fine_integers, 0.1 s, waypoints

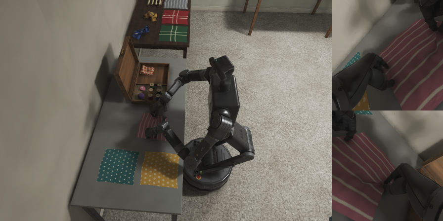R 490 -80 817, -1 0 -100, 98 17 -1, 0, tips 16 39 125, 16 53 126, 6 45 63, -10 43 56, -22 42 51. L 492 121 815, 0 0 -100, -98 21 0, 23, tips 15 -20 124, 15 -73 125, 7 -43 74, -10 -40 66, -21 -39 59. Base. Camera 286 1060 2336, 6 -62 -78, -100 -7 -2
48994,-7991,81666,-20133,-24014,8,0,1583,3879,12480,1646,5321,12601,613,4503,6275,-1035,4289,5573,-2189,4154,5069,49247,12057,81484,19727,-24378,-13,2292,1547,-2040,12424,1503,-7349,12501,664,-4315,7373,-959,-3993,6635,-2124,-3926,5937,0,0,0

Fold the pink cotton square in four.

48948,-7996,81356,-20120,-23968,25,0,1813,6933,11020,2251,2200,10947,614,4430,6294,-1054,4321,5554,-2131,4109,5137,49130,12107,81193,19700,-24340,-110,2321,1540,-2026,12350,1506,-7316,12504,658,-4309,7367,-961,-3998,6650,-2099,-3930,5923,-2,-1,-3
